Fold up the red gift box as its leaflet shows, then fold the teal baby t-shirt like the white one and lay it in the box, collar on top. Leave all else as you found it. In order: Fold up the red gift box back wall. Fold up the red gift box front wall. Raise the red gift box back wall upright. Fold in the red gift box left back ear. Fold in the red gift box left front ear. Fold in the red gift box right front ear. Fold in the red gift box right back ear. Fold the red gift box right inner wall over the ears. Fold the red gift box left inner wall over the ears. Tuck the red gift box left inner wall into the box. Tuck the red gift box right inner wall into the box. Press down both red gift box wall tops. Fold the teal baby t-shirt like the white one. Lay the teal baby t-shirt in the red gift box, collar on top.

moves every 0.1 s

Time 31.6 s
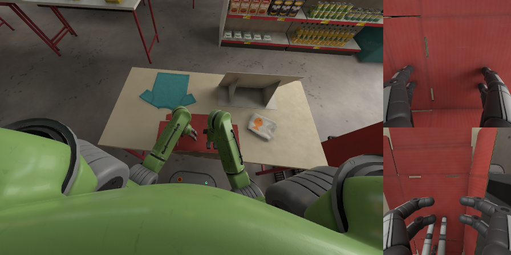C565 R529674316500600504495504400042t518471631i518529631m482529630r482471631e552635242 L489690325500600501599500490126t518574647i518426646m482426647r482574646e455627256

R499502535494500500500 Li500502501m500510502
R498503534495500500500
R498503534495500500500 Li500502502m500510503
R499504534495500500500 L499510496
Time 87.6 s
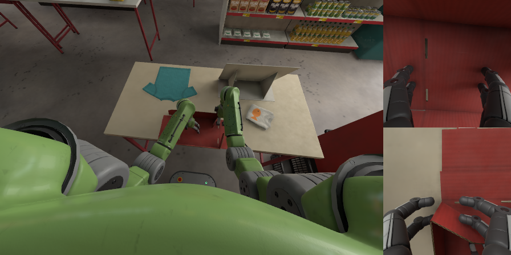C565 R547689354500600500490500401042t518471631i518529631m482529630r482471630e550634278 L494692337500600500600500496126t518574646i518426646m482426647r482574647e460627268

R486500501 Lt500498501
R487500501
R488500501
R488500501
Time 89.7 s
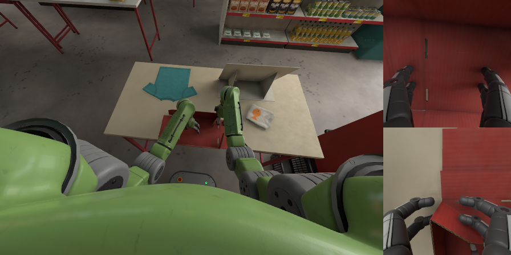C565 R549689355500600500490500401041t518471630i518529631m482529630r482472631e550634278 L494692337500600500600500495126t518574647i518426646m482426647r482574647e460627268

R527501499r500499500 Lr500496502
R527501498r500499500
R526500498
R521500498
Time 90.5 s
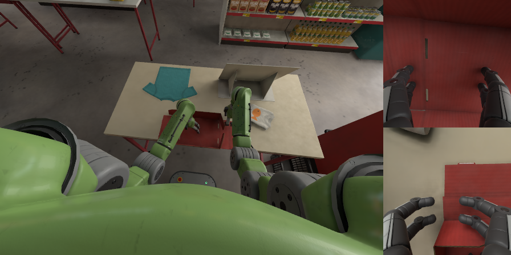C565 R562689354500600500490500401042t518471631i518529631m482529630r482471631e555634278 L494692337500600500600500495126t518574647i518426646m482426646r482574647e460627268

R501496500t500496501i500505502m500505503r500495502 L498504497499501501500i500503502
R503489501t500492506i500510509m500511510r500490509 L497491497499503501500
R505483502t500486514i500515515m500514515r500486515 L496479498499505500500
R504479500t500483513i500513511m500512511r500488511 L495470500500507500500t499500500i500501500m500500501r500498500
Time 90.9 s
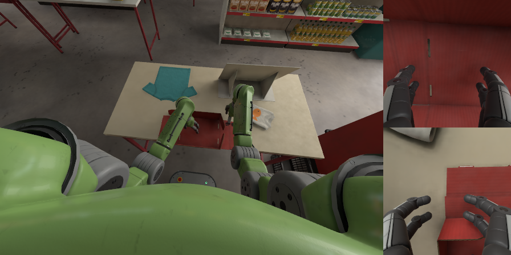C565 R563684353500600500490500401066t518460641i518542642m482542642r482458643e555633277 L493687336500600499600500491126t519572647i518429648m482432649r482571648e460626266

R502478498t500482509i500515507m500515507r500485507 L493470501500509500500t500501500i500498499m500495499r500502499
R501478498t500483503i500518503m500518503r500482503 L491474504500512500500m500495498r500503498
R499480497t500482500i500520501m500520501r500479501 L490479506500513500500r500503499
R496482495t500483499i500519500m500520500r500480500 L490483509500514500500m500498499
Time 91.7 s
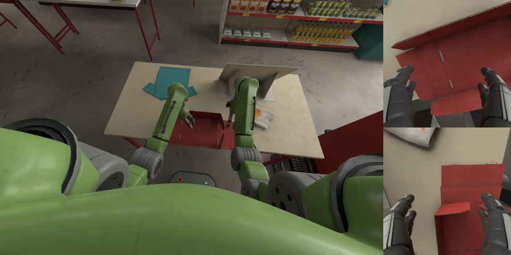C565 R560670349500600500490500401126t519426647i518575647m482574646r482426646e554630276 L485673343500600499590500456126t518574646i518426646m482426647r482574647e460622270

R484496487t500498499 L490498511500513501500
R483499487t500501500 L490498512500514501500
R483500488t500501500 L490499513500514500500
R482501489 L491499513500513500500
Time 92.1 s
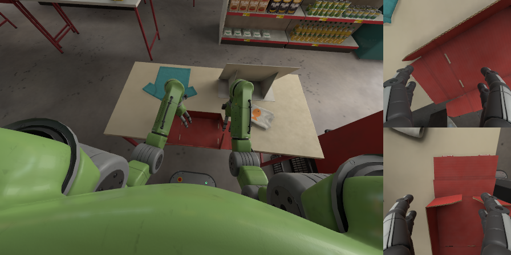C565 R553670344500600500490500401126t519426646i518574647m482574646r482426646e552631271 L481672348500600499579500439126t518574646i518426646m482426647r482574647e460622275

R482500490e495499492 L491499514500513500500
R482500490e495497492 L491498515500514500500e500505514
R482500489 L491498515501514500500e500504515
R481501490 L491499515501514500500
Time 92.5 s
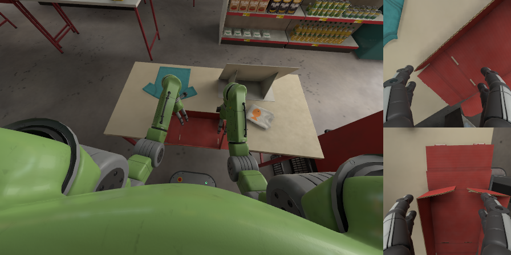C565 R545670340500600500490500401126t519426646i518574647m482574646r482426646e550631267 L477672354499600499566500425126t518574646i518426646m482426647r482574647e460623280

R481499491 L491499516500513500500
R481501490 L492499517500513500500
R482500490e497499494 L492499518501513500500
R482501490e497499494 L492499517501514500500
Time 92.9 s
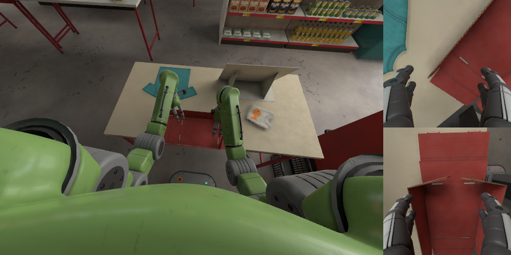C565 R538671337500600500490500401126t519426646i518574647m482574646r482426646e549632264 L474673362499600499551500414126t518574646i518426646m482426647r482574647e460622287

R483503490e497501494 L492499517500514500500
R485508491e498504493 L493499517500514500500
R487513492 L493499518500513500500
R489516494 L494500518501513500500
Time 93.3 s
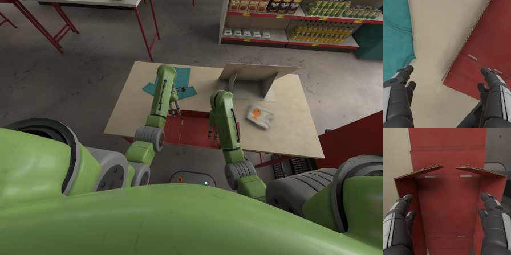C565 R532673334500600500490500401126t519426646i518574647m482574646r482426646e548632261 L471671369499600499533499406126t518574646i518426646m482426647r482574647e460620294

R492517495 L493502519501513500500
R494518496 L494504519501514500500
R496519498 L494504520500514500500
R498520499 L495505520500514500500
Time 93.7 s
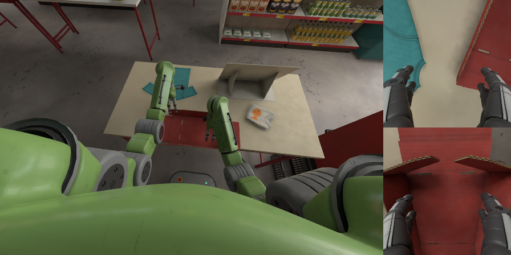C565 R530681333500600500490500401126t519426646i518574647m482574647r482426646e547635260 L468673378499600499514499401126t518574646i518426646m482426647r482574647e460619301

R499520499 L495505521501513500500
R499520499 L495506521501513500500
R500516498 L496504518501511500500
R500508499 L498502509
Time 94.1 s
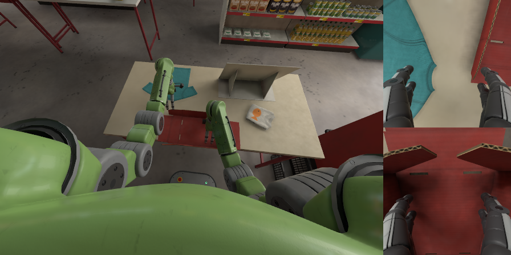C565 R529689332500600499490500401126t519426646i518574647m482574647r482426646e548637258 L466676386499600499497499400126t518574646i518426646m482426647r482574647e459615309

hold
hold
L500499498500500500500
L500499499
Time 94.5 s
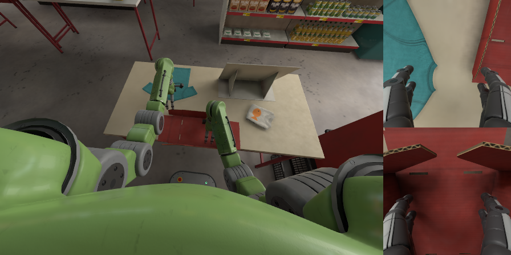C565 R529689333500600500490500401126t519426646i518574647m482574647r482426646e548637258 L466676386499600499497499400126t518574646i518426646m482426647r482574647e459615310

hold
hold
hold
hold
R501499498
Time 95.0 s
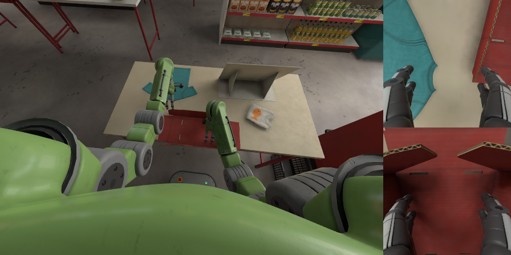C565 R529689332500600500490500401126t519426646i518574647m482574647r482426646e548637258 L466676386499600499497499400126t518574646i518426646m482426647r482574647e459615310

hold
hold
hold
R500501499
R500503499
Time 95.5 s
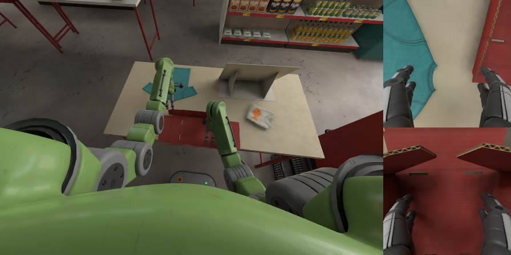C565 R529689332500600500490500401126t519426646i518574647m482574647r482426646e548637258 L466676386499600499497499400126t518574646i518426646m482426647r482574647e459615310

R500506498
R500507499
R500507499
R500506499
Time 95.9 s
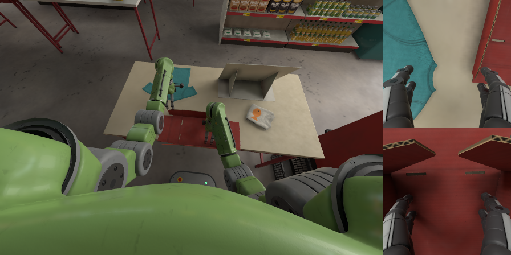C565 R529691332500600500490500401126t519426646i518575647m482574646r482426646e548638258 L466676386499600499497499400126t518574646i518426646m482426647r482574647e459615310

R500507498
Ri500499500
R501506498
Ri500498500
hold
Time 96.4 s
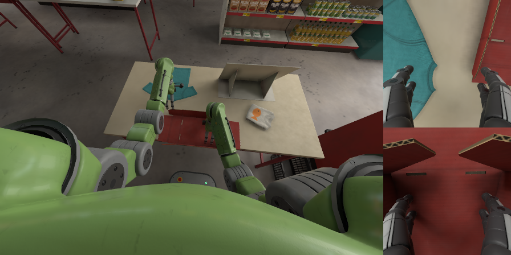C565 R529692333500600501490501401126t519426646i518576645m482575646r482426647e548638259 L466676387499600499497499400126t518574646i518426646m482426647r482574647e459615310

Ri500497501m500498501
hold
hold
Ri500496502m500497501
hold
hold
Rm500497502
Ri500495502
Rm500496502
Rt499500501i500495503
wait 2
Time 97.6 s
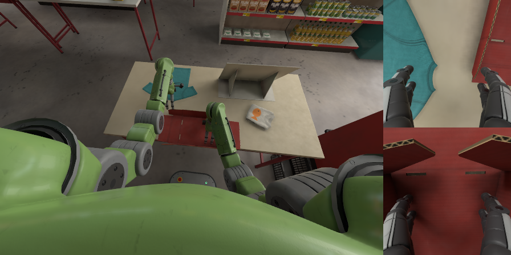C565 R529692333500600500489500401126t518426647i518575647m482574647r482426646e548638259 L466676387499600499497499400126t518574646i518426646m482426647r482574647e459615310

Ri500495502 L501500501500501500500t500494500i500506500m500505500r500495500
L501501503500502499500t500488500i500511500m500511500r500490500
Ri500495502 L500502504501502499500t500488500i500512500m500511500r500489500
L499502504501502500500t500491500i500511500m500510499r500490499
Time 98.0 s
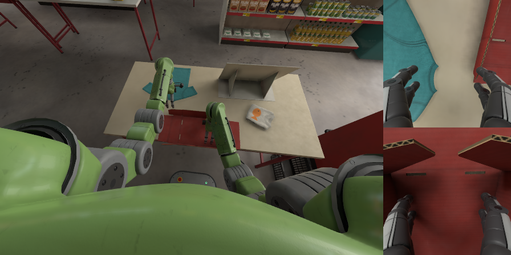C565 R529692333500600500489500401126t518426647i518575647m482574647r482426646e548638259 L466676388500600499495499400110t518563646i518437647m482436647r482564647e459615311

R501506498i500494501m500496501 L500502503500502500500t500494500i500512500m500511499r500490499
Rt500500499 L500502503500502500500t500495500i500512500m500511500r500489500
L500503503500502500500t500495500i500512500m500512500r500488500
Rr500500501 L500502503t500494500i500512496m500513497r500488498
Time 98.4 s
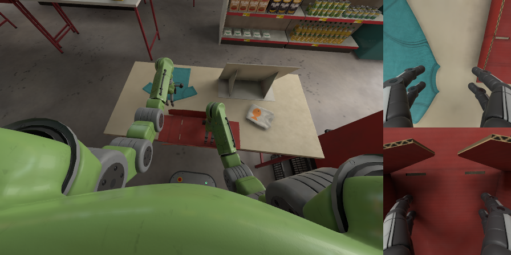C565 R529692333500600500489500401126t518425646i518574646m482574646r482426646e548638259 L466677389500600500492500400089t518555647i518450647m482449647r482551647e459614313

R501505498m500496502 L500502502501502500500t500493500i500512491m500512493r500488494
Rr500501501 L500503500t500492500i500513486m500513487r500487488
L500504499t500491498i500512488m500512487r500487486
R501506498i500495502 L500504500t500491494i500504493m500504493r500491490
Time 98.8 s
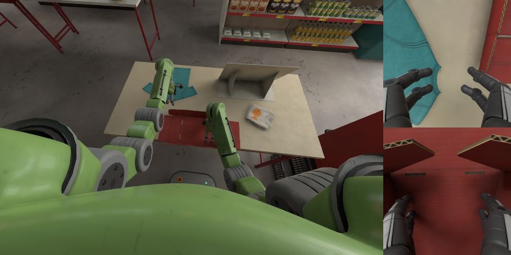C565 R529692333500600500490500401126t518425646i518574646m482574647r482425647e548638258 L466679390500600500490500401062t518546646i518468634m482467635r482534636e459614313

Rt500501501 L500504500t500491490i500503497m500503496r500497495
L500505499t500490488m500502499r500499499
Ri500495503r500502500 L501505499t500489493i500502498m500503498r500496498
Rt501502501 L501505499t500493501i500510496m500511496r500489496
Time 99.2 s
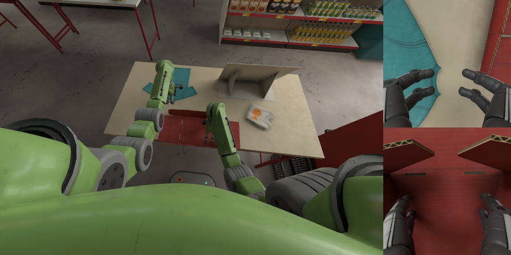C565 R529692333500600500490500401126t518425647i518574646m482574647r482425647e548638258 L466681389500600500490500401046t518532634i518470631m482470631r482529631e459615313

L501504500t500503501i500501500m500501499r500499500
L500504499t500501496r500503502
Ri500495502 L500504499t500499494r500506502
L500504499t500497498i500504499m500504499r500496499
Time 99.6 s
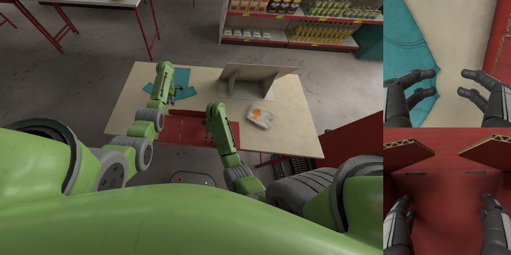C565 R529692333500600500490500401126t519426647i518574647m482574647r482426646e548638259 L466683389500600500490500401043t518531632i518472630m482472630r482528631e459615312

L500504500t500493499i500513495m500513496r500487495
Rt500502500 L500504500t500502500i500499500m500499500r500501500
L500504499t500501499i500494502m500494502r500506502
Ri500495501 L500504499
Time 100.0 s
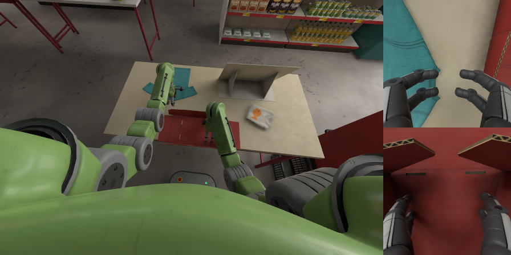C565 R529692333500600500490500401126t519426646i518574647m482574647r482426646e548638259 L466684389500600500490500401039t518530631i518475629m482475629r482525630e459615313

Rr500502501 L501505499
L501504499
L501504499
Ri500495502 L500504499
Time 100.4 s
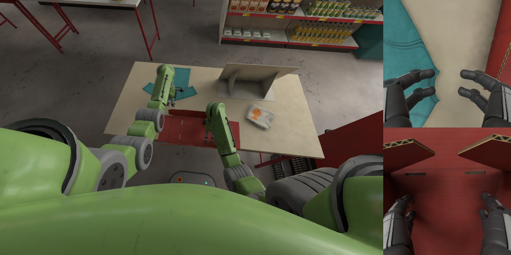C565 R529692333500600500490500401126t519426646i518574646m482574647r482426646e548638259 L466686389500600500490500401043t518530631i518471631m482471630r482529631e459616313

Rt499502501m500496501 L500505499
Rr500503501 L500505499
Rt499502502
hold
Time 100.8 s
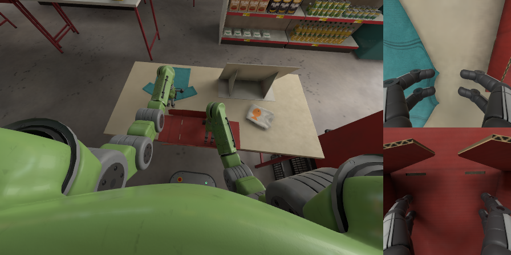C565 R529692333500600500489500401126t518426646i518574646m482574646r482426646e548638258 L466688389500600500490500400043t518530631i518471631m482471630r482529631e459616313

hold
R501507498t500502501
L500500497
Rm500496502 L499500489
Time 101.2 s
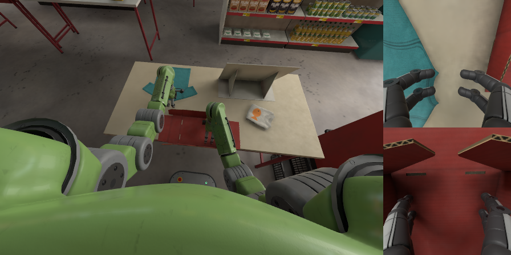C565 R529692333500600500489500401126t518426647i518574646m482574646r482426646e548638259 L466688388500600500490500401043t518530631i518471631m482471630r482529631e459616312

L498500480
R501506497t501502500 L498499478
Rm500495502 L498500479
L499500481
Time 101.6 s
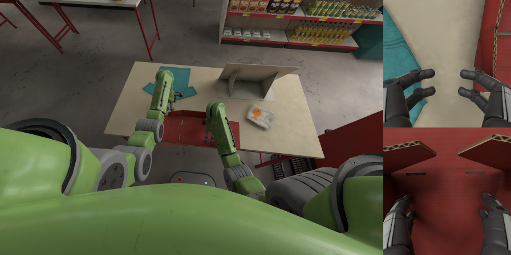C565 R529692333500600500490500401126t519426647i518574646m482574646r482426646e548638259 L465688380500600501490501401042t518529631i518471631m482471630r482529631e458622304

L500501482
L502500482
Rr500502502 L505500482
Ri500494503m500495502 L507500483
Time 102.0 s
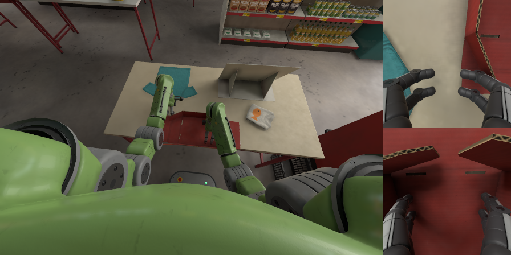C565 R529692333500600500490500401126t519426646i518574646m482574646r482426647e548638259 L466688373500600501490501401042t518529631i518471631m482471630r482529631e458626297

L508500484
R501507498t500502501r500503501 L509500485
L511500485
Ri500494502 L513500487
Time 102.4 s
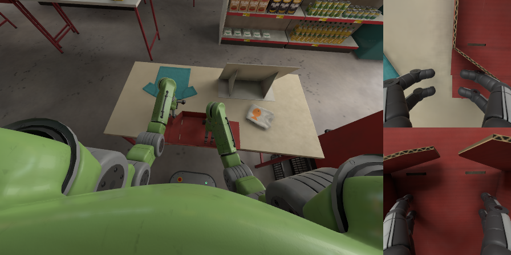C565 R529692333500600500490500401126t519426647i518574647m482574647r482426647e548638259 L470688367500600501490501401042t518529631i518471631m482471630r482529631e459628291

L514500488
L515500490
L516500492
Rt499502500r500503500 L514500493
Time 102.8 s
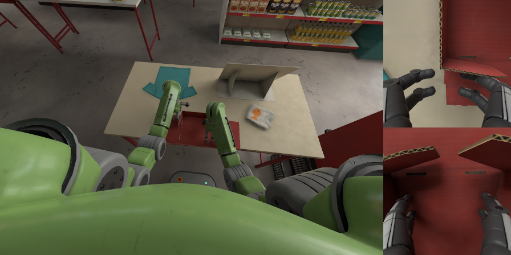C565 R529692333500600500490500401126t519426647i518574647m482574647r482426647e548638259 L476688363500600500490500401042t518529631i518471631m482471630r482529631e461629288

L513500495
L512500497t500499500
Rr500502501 L513500498
Rt500502501i500493502 L514499498
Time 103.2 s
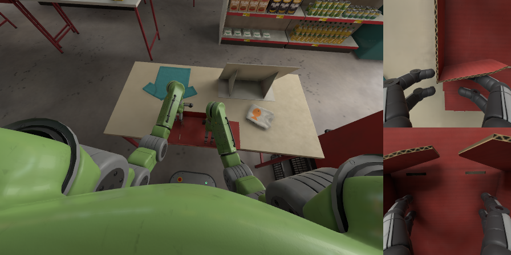C565 R529692333500600500490500401126t518426646i518574647m482574647r482426646e548638259 L481688362500600500490500401041t518528630i518471631m482471630r482529631e462629287

L514499497
L514499496t500501500
L514500496
L514500497
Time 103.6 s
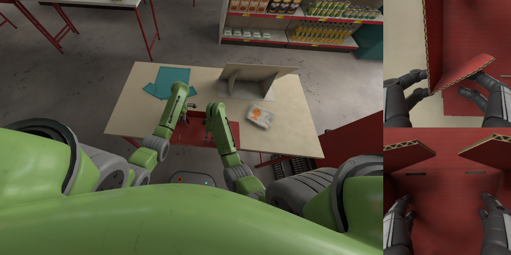C565 R529692333500600500490500401126t518426646i518574646m482574647r482426646e548638259 L487688361500600500490500401042t518529631i518471631m482471630r482529631e464628287

Rt500502502r500503502 L514500498
L513500498
L512500498
Rm500494502e500500498 L512500498e504503501
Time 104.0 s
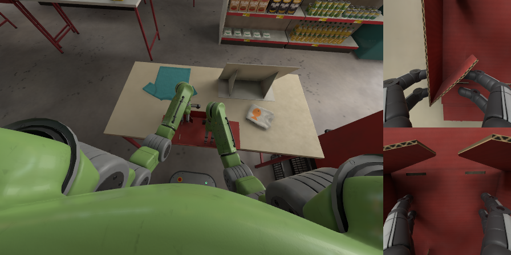C565 R529692334500600500490500401126t518426647i518574646m482574647r482426647e548638259 L492688360500600500490500401043t518529631i518471631m482470631r482529631e466628288

L512500498
R501506497t500502500 L511500498
L510499499m500501500
L509499499
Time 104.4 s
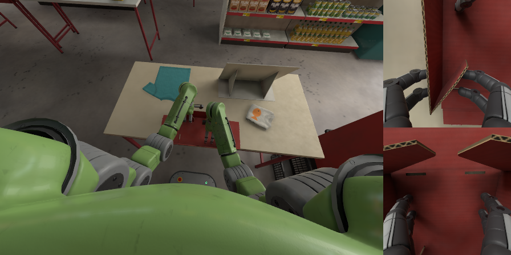C565 R529691333500600500490500401126t518426647i518574646m482574647r482426647e548637259 L496688360500600500490500401043t518529631i518470631m482470631r482529631e467628288

L508499498
Rr500503501 L505500499
hold
hold
Rr500503501
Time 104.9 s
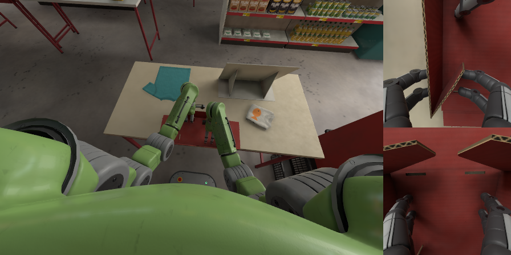C565 R529691333500600500490500401126t518426646i518574646m482574647r482426647e548637259 L498688359500600500490500401043t518529631i518470631m482471631r482529631e468628288

Ri500494503m500495502r500504500 L498500499
L490500500
Rt501503501 L481500502
Rr500503501 L475500503
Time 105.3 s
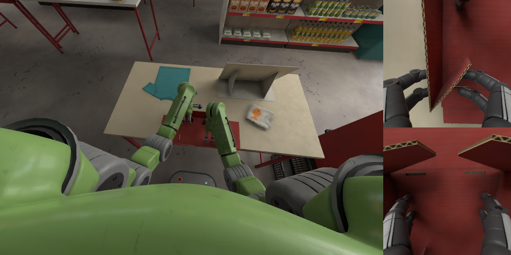C565 R529691333500600500490500401126t518426646i518574647m482574647r482427646e548637259 L493688360500600500490500401043t518529631i518470631m482471631r482529631e467628287

Ri500494502 L474499503
Rr500502502 L475499504
Rt500503501 L474500504
R501506498 L466500506
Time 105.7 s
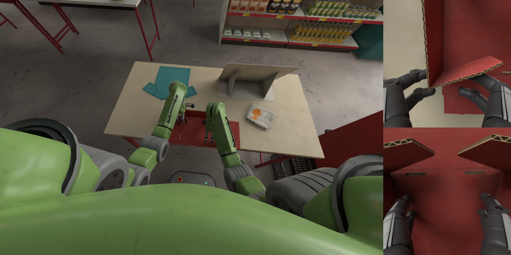C565 R529691333500600500490500401126t519426646i518574647m482574647r482426647e548637259 L482688362500600500490500401043t518529631i518470631m482471631r482529631e463629287

R501507498m500496502 L458498505
L457490500
L461481491
R501506497i500494502 L470475480
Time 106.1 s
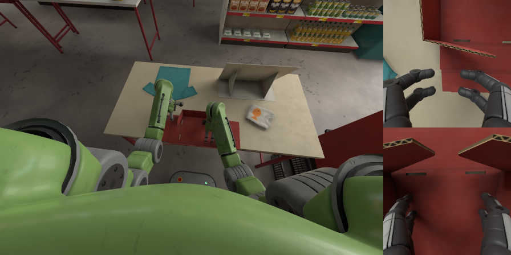C565 R529691333500600500490500401126t519426646i518574647m482574647r482427647e548637259 L465683360501600501490501401043t518529631i518471631m482471631r482529631e458629285

Rr500501501 L479472471
L485474463e494500469
L488478458e495501465
L491484455e496502462
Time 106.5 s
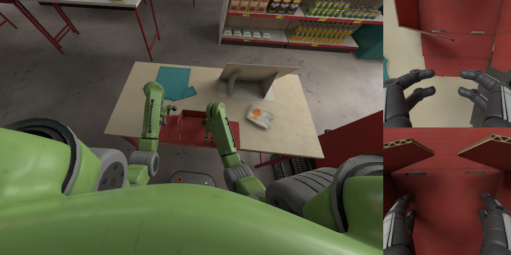C565 R529692333500600500490500401126t519426646i518573647m482574647r482426647e548638259 L459674345500600501490501401043t518529631i518471631m482471631r482529631e455630272

Rr500502500 L493489453e497500458
Rm500496501e500504499 L494493451
L496496451
Ri500495502r500501500 L497499450
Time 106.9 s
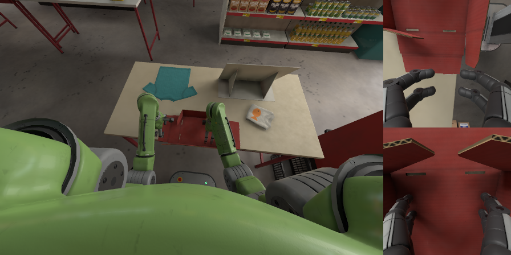C565 R529692333500600500490500401126t519426646i518574647m482574647r482426646e548638259 L456670326500600501490501401043t518529631i518471631m482471631r482529631e454630254

L497500451
R501507498 L497501450
L498502450
Rr500501501 L499503451
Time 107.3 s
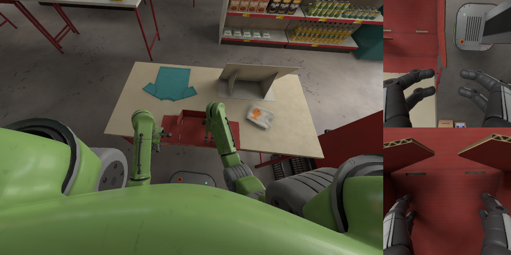C565 R529692334500600500490500401126t519426646i518574647m482574646r482426646e548638260 L455671306500600501490501401043t518529631i518471631m482471631r482529631e453628233

L500506453
L501517459
Rt499502502 L501529468
L501539482
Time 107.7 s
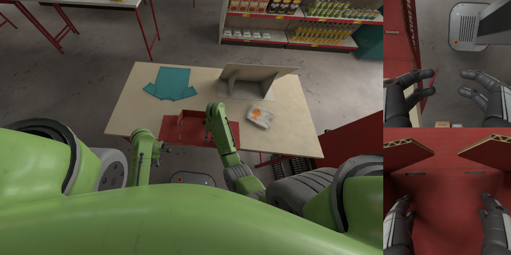C565 R529692334500600500490500401126t518426647i518574647m482574647r482426647e548638260 L455679291500600501490501401043t518529631i518471631m482471631r482529631e452625215

L500542494
Rt500503501e501501497 L500529500e501513499
L500512501
Rt500502500i500495501
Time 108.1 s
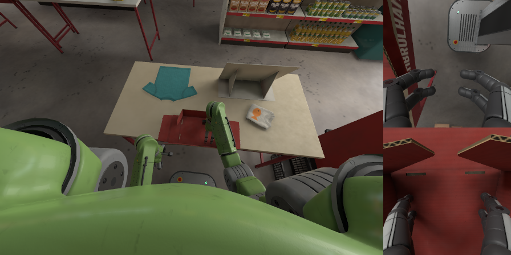C565 R529691334500600500490500401126t518426647i518574647m482574647r482426647e548637259 L455688290500600501490501401043t518529631i518471631m482471631r482529631e452628213

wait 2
Ri500496502m500497502
L501500502
Rr500501500
hold
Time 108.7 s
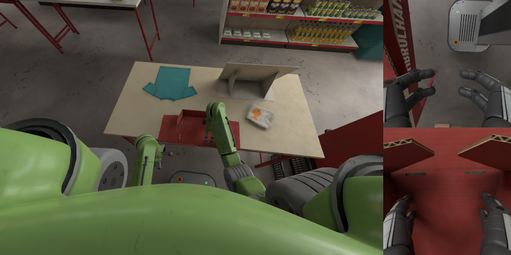C565 R529691334500600500490500401126t518426647i518574647m482574647r482426647e548637260 L456688290500600500490500401043t518529631i518471631m482471631r482529631e452628213

Rt500501500m500496501
hold
hold
L501500507
L502500513
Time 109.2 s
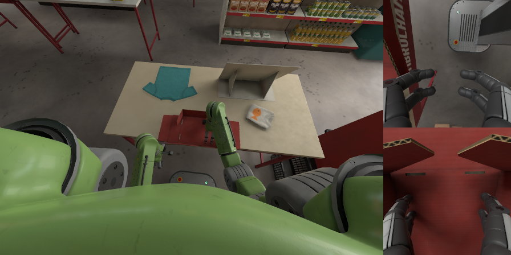C565 R529691334500600500490500401126t518426646i518574647m482574647r482426646e548637260 L456688292500600500490500401043t518529631i518471631m482471631r482529631e452628214

Rr500501501 L502500517
L502500517
L502499518
L502500518
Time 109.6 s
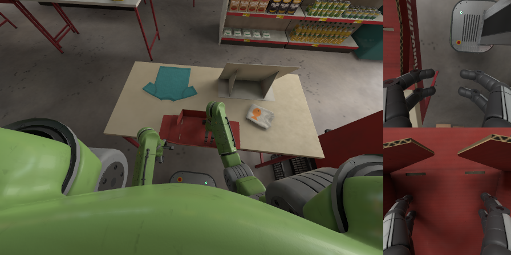C565 R529691334500600500490500401126t518426646i518574647m482574647r482426647e548637260 L456688298500600501490501401042t518529631i518471631m482471631r482529631e452631221

Rt501502501i500496502 L503500519
Rm500497501 L505500518
Rt500503501 L507500517
Rt500503501 L508500517
